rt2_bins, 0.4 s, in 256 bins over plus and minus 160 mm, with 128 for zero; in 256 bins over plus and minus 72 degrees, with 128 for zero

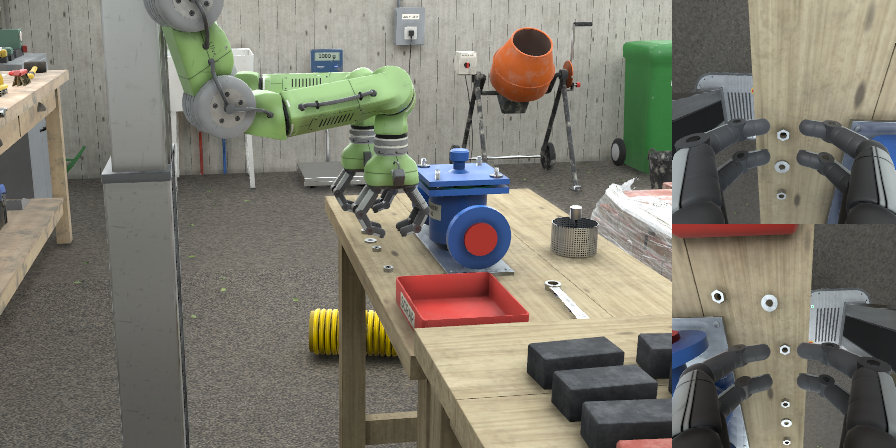R 316 -123 874, 1 0 -100, -100 1 -1, 26, tips 18 -21 130, 18 21 131, -18 21 130, -18 -21 130. L 319 167 843, 1 0 -100, 100 0 1, 28, tips 18 22 131, 18 -22 131, -18 -22 131, -18 22 131. Base. Camera 0 -1634 1315, 14 95 -26, 99 -14 -1

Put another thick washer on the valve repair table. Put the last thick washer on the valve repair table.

0 156 135 192 128 128 140 188 128 125 128 128 131 128 128 130 128 128 125 128 145 110 172 128 128 148 186 128 129 128 128 127 128 128 127 128 128 128 128 128 128 128
